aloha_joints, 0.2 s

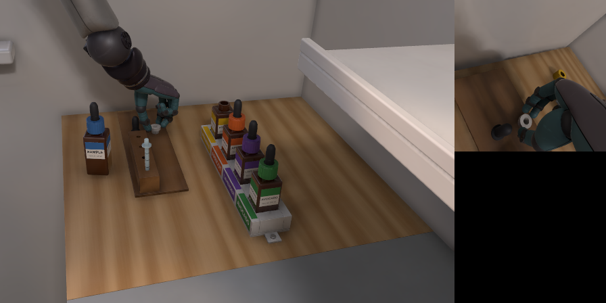R joints 0 55 -15 104 -33 -19 38, 581 -88 31, 0 0 -100, 99 -13 0, 22, tips 15 29 125, 24 65 125, 6 65 125, -10 40 66, -21 39 60. Torso joints 790. Base. Camera -84 -709 534, 71 46 -53, 57 -82 7
[0.002, 0.960, -0.260, 1.819, -0.578, -0.331, 0.666, 0.22, 0.015, 0.029, 0.125, 0.024, 0.065, 0.125, 0.006, 0.065, 0.125, -0.010, 0.040, 0.066, -0.021, 0.039, 0.060, 0.790, 0.000, 0.000, 0.000]

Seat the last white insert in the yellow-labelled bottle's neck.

[-0.003, 0.978, -0.266, 1.813, -0.567, -0.343, 0.661, 0.14, 0.015, 0.034, 0.125, 0.024, 0.060, 0.125, 0.006, 0.060, 0.125, -0.010, 0.041, 0.066, -0.021, 0.039, 0.060, 0.790, 0.000, 0.000, 0.000]
